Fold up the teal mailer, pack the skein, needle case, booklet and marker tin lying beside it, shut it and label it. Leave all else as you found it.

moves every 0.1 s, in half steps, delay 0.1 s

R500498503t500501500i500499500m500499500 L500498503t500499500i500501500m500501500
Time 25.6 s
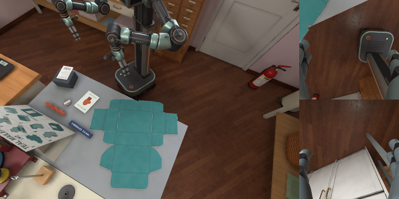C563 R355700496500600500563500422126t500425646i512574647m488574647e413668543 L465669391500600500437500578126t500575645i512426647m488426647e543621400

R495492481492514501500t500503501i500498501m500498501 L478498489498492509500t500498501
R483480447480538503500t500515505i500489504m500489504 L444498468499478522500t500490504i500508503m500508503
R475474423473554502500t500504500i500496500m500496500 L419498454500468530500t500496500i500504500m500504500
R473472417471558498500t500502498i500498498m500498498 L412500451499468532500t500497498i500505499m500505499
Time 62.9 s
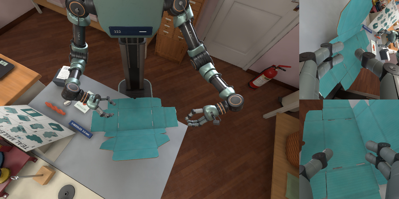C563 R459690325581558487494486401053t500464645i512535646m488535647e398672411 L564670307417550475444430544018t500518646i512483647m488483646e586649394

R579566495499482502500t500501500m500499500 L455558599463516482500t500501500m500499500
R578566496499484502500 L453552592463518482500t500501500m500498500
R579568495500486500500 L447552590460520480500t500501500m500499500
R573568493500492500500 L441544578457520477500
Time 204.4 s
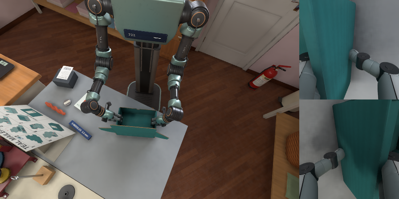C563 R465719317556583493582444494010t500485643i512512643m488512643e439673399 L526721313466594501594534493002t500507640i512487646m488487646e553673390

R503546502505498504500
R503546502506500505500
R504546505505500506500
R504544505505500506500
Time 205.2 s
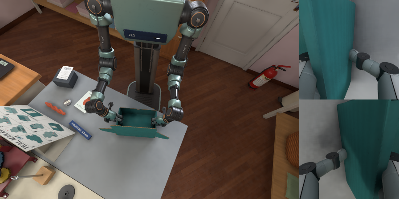C563 R465720317543590494590456494006t500489641i512512644m488512644e446673398 L526721313466594501594534493002t500507640i512487646m488487646e554673390

hold
R505528506506500502500t500515493i500486494m500485494 Lt500484493i500519492m500518492
R505518506506500505500t500513495i500488496m500487496 L497518500t500487494i500516493m500516493
R506506505505500506500t500511496i500490496m500489496 L499508502502500501500t500489496i500515494m500514494
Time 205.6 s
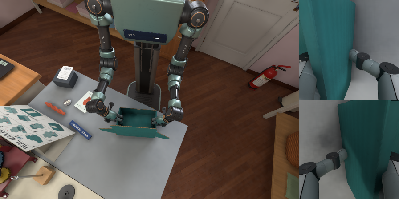C563 R465720317541591495591458493005t500490641i512512644m488512644e447673398 L526721313466594501594534493002t500507641i512487646m488487646e554673390

R506494505502500507500t500509497i500491497m500490497 L500496503500500500500t500492497i500511496m500510496
R506494505502500504500 L500496503t500497499i500504499m500504499
Rm500492497 L499498504499500502500t500500499i500499500m500499500
Rt500509497i500493498 Lt500501499i500499500m500499500
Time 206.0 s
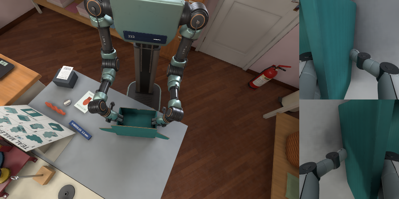C563 R465720317537593497593463492005t500489642i512511644m488511645e450673398 L526720313467594501594533493004t500508642i512487646m488487646e554673391

Rm500493498 Lt500500499
Ri500494498
Rt500508496m500493497 L497498500t500502500i500496500m500496500
L497494500t500502500
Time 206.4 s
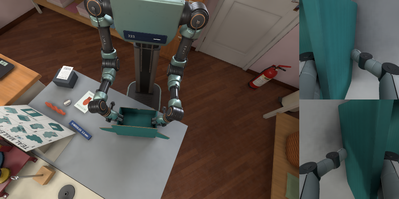C563 R465720317537593497593463492005t500489643i512511645m488512645e450673398 L526720313466594501594534493008t500511641i512485646m488486646e554673392

Rt500510496i500492497m500491497 L499492502
L500494503t500508502i500495500m500495500
Lt500511503m500495500
Lt500511503i500496500
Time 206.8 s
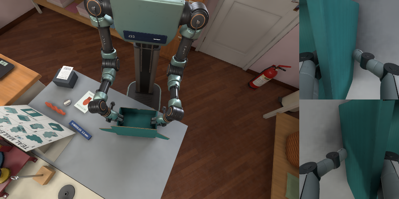C563 R465720317537593497593463492005t500489642i512511645m488511646e450673398 L526719313466594501594534493017t500515642i512481646m488481646e553673392

L500494503t500505502m500497500
L500474503499500502500
L502448504498500503500t500501500i500498500m500498500
L502430507495500504500i500498500
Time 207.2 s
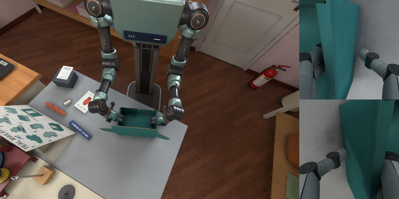C563 R465720317537593497593463492005t500489643i512511645m488512646e450673398 L526717313465594501594535493030t500524645i512477646m488477646e553673392

L504422511495500504500t500503500i500497500m500498500
L509422514496500505500t500502500m500498500
L518430519495500506500
L539452532495500506500
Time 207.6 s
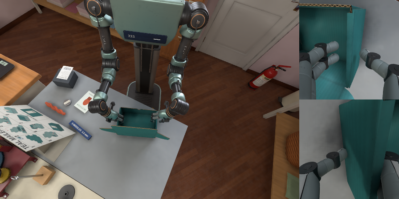C563 R465720317537593497593463492005t500489643i512511645m488512646e450673398 L527701315463593497593537492035t500527645i512475646m488475647e554673392

L556476545498500506500
R500498503 L568484552
L568486552
L566486552501500498500
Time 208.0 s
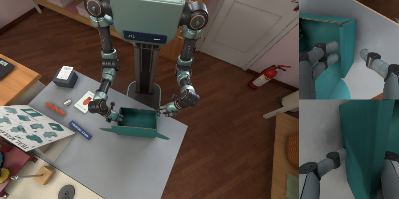C563 R465720317537593497593463492005t500489643i512511645m488512646e450673398 L537694323459591495591540492036t500527645i512474646m488474647e570675397

L561484549505500496500
L539486537512494501500i500501500m500501500
L515488526518486506500i500500501m500501500
L495492516522480511500t500496499i500503499m500503499
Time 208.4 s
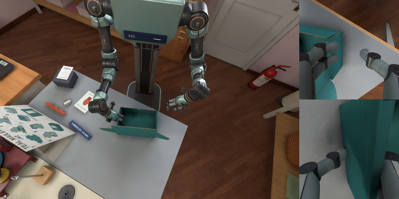C563 R465720318537593497593463492005t500489643i512511645m488512646e450673398 L550691333460592498592540495036t500527645i512474646m488474647e592671403

L484492511523476513500t500497500i500503500m500502500
L480492510524474515500t500496499i500504499m500503499
L480492510524474515500t500499501i500502501m500502501
L480492510522474517500t500497500i500502500m500502500
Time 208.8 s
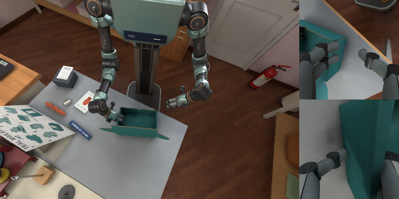C563 R465720317537593497593463492005t500489643i512511645m488512646e450673398 L547690335452587505587547517030t500524645i512477646m488476646e596669403

L480492510522474517500t500499501
L479492511522474517500t500497499i500504499m500503499
L479492511522476517500t500499500i500502500m500502500
L479492511521474519500t500497499i500502500m500502500
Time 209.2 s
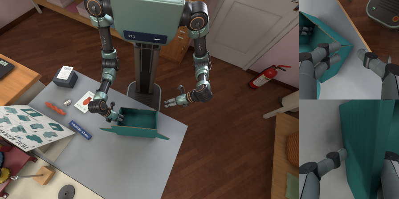C563 R465720317537593497593463492005t500489643i512511645m488512646e450673398 L543688337440580509575552541026t500522645i512479646m488479646e598668404

L482492511521474519500t500499501
L482492511519474517500t500497500i500503500m500502500
L480492513519474517500t500499501i500501501
L479492511519474517500t500497499i500503500m500502500
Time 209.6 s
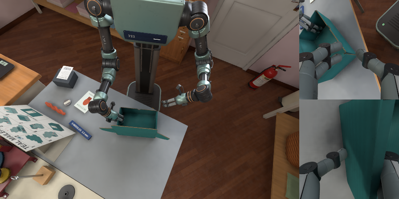C563 R465720317537593497593463492005t500489643i512511645m488512646e450673398 L538686339429570508558552562021t500519645i512481646m488481646e602667408

L479492511521474519500t500499500i500501500
L479494511521474519500t500497499i500503499
L479492511521472519500t500500501i500501500m500502501
L480492513519474517500t500498500i500503500m500501500
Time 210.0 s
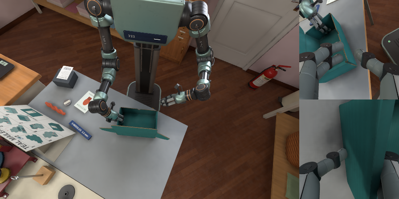C563 R465720317537593497593463492005t500489643i512511645m488512646e450673398 L534685341419559504538548579017t500517645i512483646m488482646e604666414

L480492513519474517500t500500501i500501500m500502500
L479492511519474517500t500498499i500502499m500502499
L479492511519474517500t500500501i500500501m500501500
L487496508512484511500t500500501i500499500
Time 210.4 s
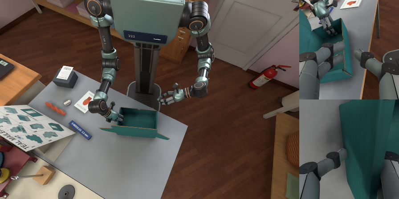C563 R465720317537593497593463492005t500489643i512511645m488512646e450673398 L529683343412548495516538591014t500516645i512486646m488484646e605664421

Lt500501500
hold
hold
hold
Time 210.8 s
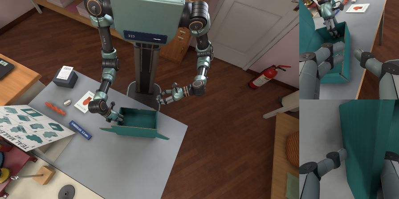C563 R465720317537593497593463492005t500489643i512511645m488512646e450673398 L528683343411544491507534594015t500516645i512485646m488484646e605664424

R500498500
B499499501
R501498498 B498498502
R501498498 B497497502
R501498498 B497496502
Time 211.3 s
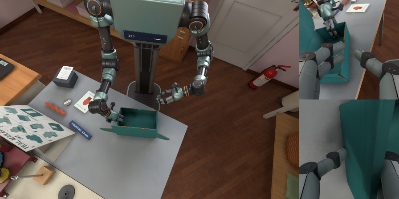C563 R466720317537593497593463493005t500489643i512511645m488511646e450672398 L528683344411544491507534594015t500516645i512485646m488484646e605664425

R502498497500502500500 B496495503
R502498494 B496494504
R503498492 B495494504
R504498491498502499500 B494493505
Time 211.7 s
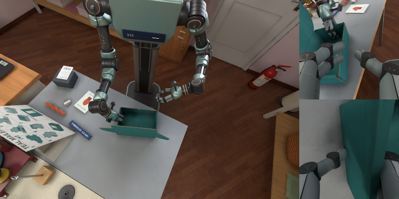C563 R465720317536593497593464493005t500489643i512511646m488511646e449672398 L527683346411544490506534594015t500516645i512485646m488484646e603664427

R504498491498504499500 B493493506
R504498491 B493492506
R506498489501502498500 B493491506
R506498489501502498500 B492490507
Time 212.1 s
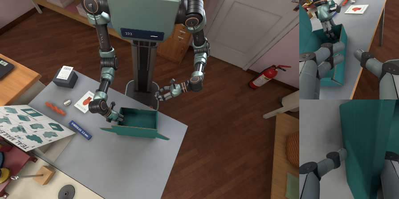C563 R466720317537593497593463493005t500489643i512511646m488511646e447671399 L525683350411544489505534594015t500516645i512485646m488484646e600664432

R504498488500504500500 B492490507
R505498486 B491489508
R505498486500504500500 B490489508
R505498486 B490488508
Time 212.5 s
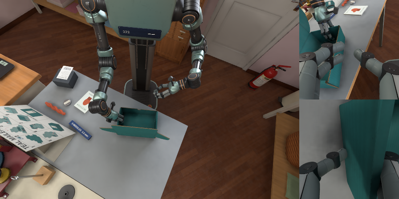C563 R466720317537593497593463493005t500489643i512511646m488511646e445670399 L523683354411544487503534594015t500516645i512485646m488484646e596664437

R508498486498504499500 B490488508
R508498483498504499500 B490487509
R508498483 L499498502 B489487510
R508498483500504500500 B489487510
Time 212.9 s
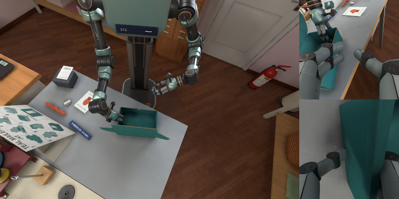C563 R465720318537593497593463492005t500489643i512511646m488511646e442669399 L520683359412544484500534594015t500516645i512485646m488484646e591664445

R508498483 B489487509
R506498485500504500500 B489487509
R508498483498504499500 B489487510
R508498483498504499500 B489486510
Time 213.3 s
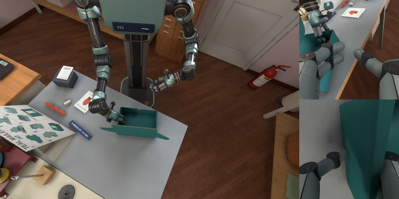C563 R466720318537593497593463492005t500489643i512511646m488511646e439667399 L517683365412544482498534594015t500516645i512485646m488484646e586664452

R508496483500504500500 B489486510
R506498482500504500500 B489487509
R508498483501504498500 B489487509
R509498484501504498500 B489487509
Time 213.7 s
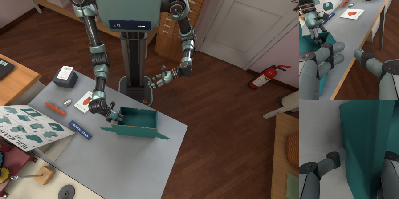C563 R465720318537593497593463492005t500489643i512511646m488511646e436665399 L514683370413544479495534594015t500516645i512485646m488484646e580664460

R508498483498504499500 B489487510
R506498485498504499500 B489487509
R506496485500504500500 B489488509
R506498485500504500500 B490488509
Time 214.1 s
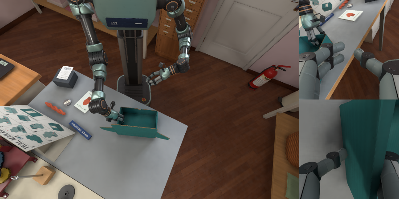C563 R466720318537593497593463492005t500489643i512511646m488511646e432663399 L510683376413544477492534594015t500516645i512485646m488484646e575664467

R506498485 B491489508
R508498486500502500500 B491489508
R505498486498504499500 B491489507
R506498489 B492490507
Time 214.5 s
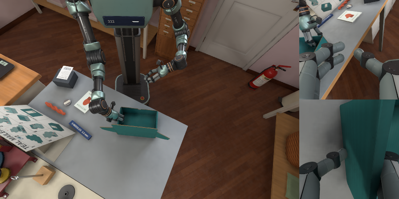C563 R466720318536593497593463493005t500489643i512512646m488511646e429660398 L508683380414544475490534594015t500516645i512485646m488484646e569664473

R504498491500502500500 B492491507
R503498490500502500500 B492491506
R504496491 B493492506
R503498492501502498500 B494493505
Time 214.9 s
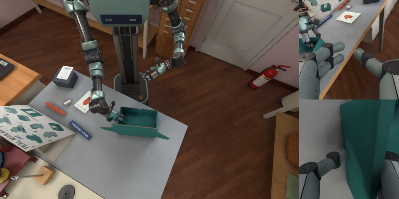C563 R466720318537593497593463493005t500489643i512512646m488511646e427658398 L505683384414544473488534593015t500516645i512485646m488484646e565664478

R503498492501502498500 B495493505
R503498492500502500500 B495494504
R502498494498502499500 B496495504
R501496496498502499500 B496496503
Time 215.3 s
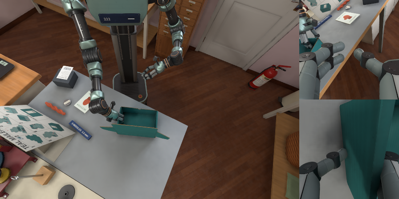C563 R466720318537593497593463493005t500489643i512512646m488511646e425657397 L503683386415544472487534593015t500516645i512485646m488484646e561664481

R500498497 B497496502
R501498498 B498497502
hold
R500498500 B499499501
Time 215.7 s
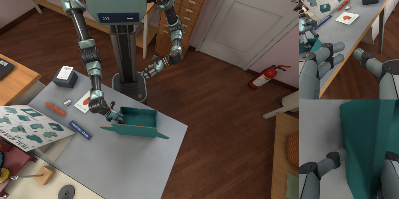C563 R466720319537593497593463493005t500489643i512512646m488511646e424656397 L502683388415544471486534593015t500516645i512485646m488484646e560664483

hold
hold
hold
hold
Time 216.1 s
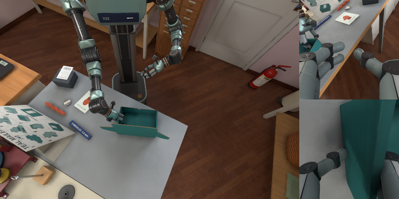C563 R466720319537593497593463493005t500489643i512512646m488511646e424656397 L502683388415544471486534593015t500516645i512485646m488484646e559664484

L498500496
L490504470500504500500
L483506439500508500500
L476508422500508500500
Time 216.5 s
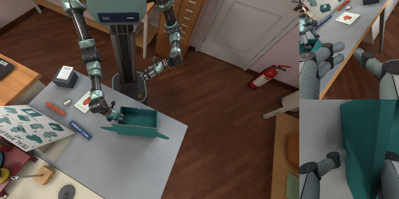C563 R466720319537593497593463493005t500489643i512512646m488511646e424656397 L501683384414544473488534593015t500517645i512485646m488484646e556667480

L475508421501508498500
L475508423500510497500
L478508423498510499500
L478508423500510500500
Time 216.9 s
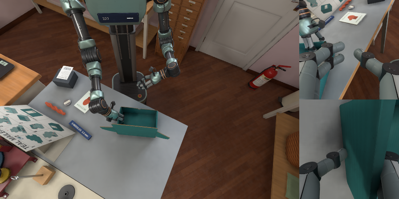C563 R466720318537593497593463493005t500489643i512512646m488511646e424656397 L496686367413544479495534594015t500517645i512485646m488484646e541674460

Rt500511495i500492497 L480508424501508498500
L478508423500508497500
L476508422498508499500
L477508425500508500500
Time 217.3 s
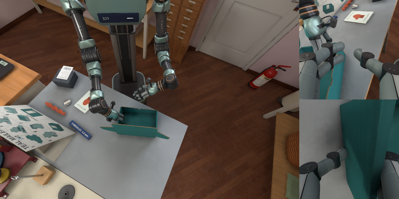C563 R466720318537593497593463493005t500490643i512512646m488512646e424656397 L491688350411544486501534594015t500517645i512485646m488484646e532672439

L477508427500508500500
L468512440498506499500
L454518455500504497500
L437522470
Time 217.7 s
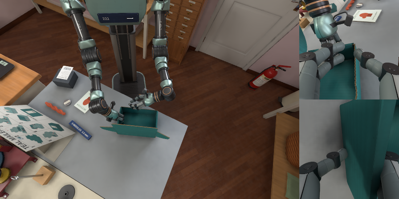C563 R466720318537593497593463493005t500490643i512512646m488512646e424656397 L485691336410544491507534594015t500517645i512485646m488484646e527665421

L432524481
L434526490
L446524492
L468522496
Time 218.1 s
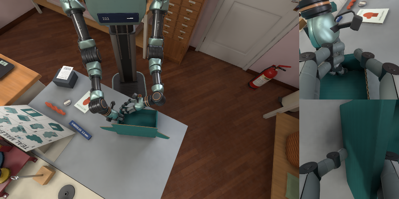C563 R466720319537593497593463493005t500490643i512512646m488512646e424656397 L471696331411544492508533594015t500517645i512485646m488484646e519661416

L490518500
L502518501
L502518501m500499501
R500500503 L499518502
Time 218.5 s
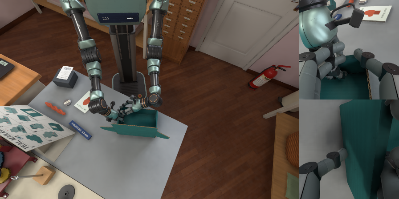C563 R465720318537593497593463493005t500490643i512512646m488512646e424656397 L469700331411544491507534594013t500516645i512485646m488488645e517660415

R500502503 L499524502m500496502
R502504501 L500530500
R502506501 L500536500t500499500i500501500m500499501
L500536500t500497499i500503499m500502500
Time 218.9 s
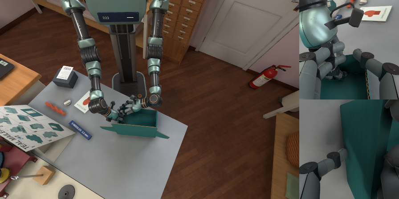C563 R465720319537593497593463493005t500490642i512512646m488512646e424655396 L469701331410543491507534594012t500515644i512485646m488487646e518659414

L500536500t500494498i500506498m500505499
hold
Rt500508497i500490496m500489495 Li500503499m500503500
Lt500506503i500496502m500495503
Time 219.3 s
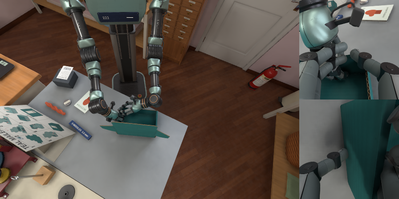C563 R465721318537593497593463493004t500491642i512512646m488512646e424655396 L469701330410542490507536593003t500510643i512490645m488489644e518659413

L501528506m500494503
L502512504m500494504
L500496503t500505502m500493504
L499480502t500506502
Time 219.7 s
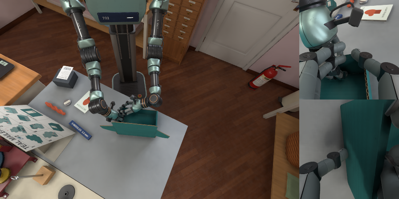C563 R465721318537593497593463493004t500491642i512512646m488512646e424655396 L469701331411544490507535593009t500512644i512486646m488487646e518659414

L508466503m500494503
L530462510t500502500m500495501
L554468516t500499500m500500499
L565470517m500503498
